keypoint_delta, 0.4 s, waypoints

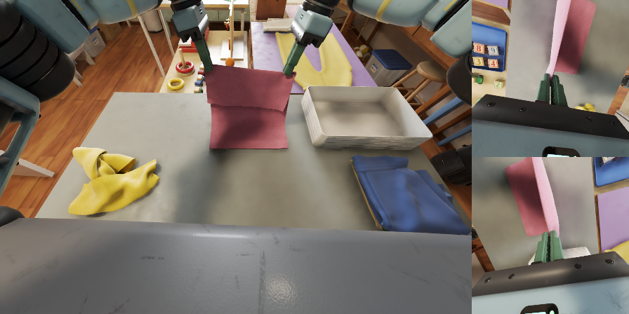R 143 248 426, -23 96 -13, 3 14 99, 4. L -76 243 437, 23 96 -14, -4 -13 -99, 5. Base. Camera 428, 0 86 51, 100 0 0

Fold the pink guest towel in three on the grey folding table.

R501506508500501505500500496 L499507508500499495500500504 B500500500
